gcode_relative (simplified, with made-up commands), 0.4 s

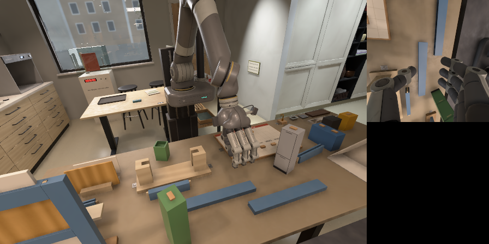R 630 34 164, 30 4 -95, 95 0 30, 57, tips 0 -41 176, 30 39 178, 0 39 178, -30 39 178. Base. Camera 1030 -229 554, -86 18 -47, 25 96 -9

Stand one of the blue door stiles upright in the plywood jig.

G91 G1 X4.8 Y-68.7 Z-52.6 A-2.5 B0.8 C-0.7 S57.4
